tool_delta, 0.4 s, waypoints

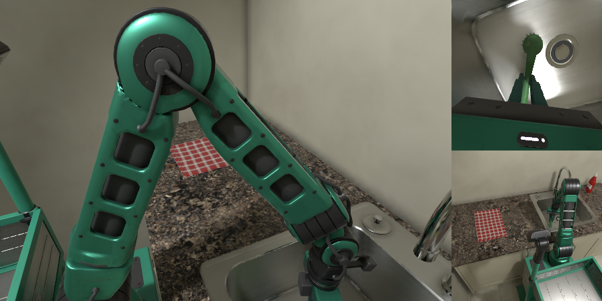R 171 666 332, 0 100 0, -5 0 -100, 17. Camera 1444, -3 51 86, 100 5 0

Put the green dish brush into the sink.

R500500529500500500494
